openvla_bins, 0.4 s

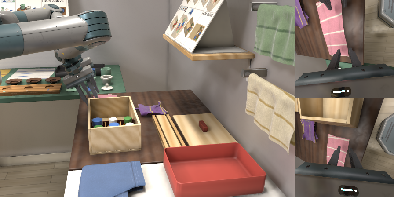R -241 24 1340, 39 83 39, -90 44 -2, 36. L -272 -32 1488, 39 83 39, -90 43 -2, 36. Base. Camera 532, 0 -94 -35

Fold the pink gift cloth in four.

122 125 126 127 124 138 71 122 126 125 126 125 136 71 128 128 128
